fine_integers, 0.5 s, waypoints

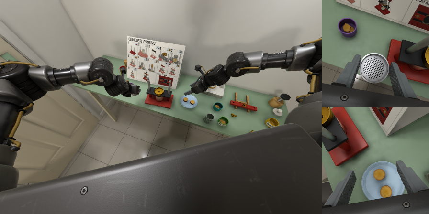R 522 -289 123, 40 36 -84, 67 -74 0, 74. L 577 51 142, 55 -24 -80, -40 -92 -1, 52. Base. Camera 117 -15 649, 51 -11 -85, -21 -98 0
52247,-28890,12299,-26432,-10273,-7762,7352,57666,5122,14188,28072,-5913,9337,5150,0,0,0

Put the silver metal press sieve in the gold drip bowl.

52232,-28901,12295,-26430,-10272,-7763,7352,51928,-7723,14211,27775,-6625,9180,4096,6,-1,-1
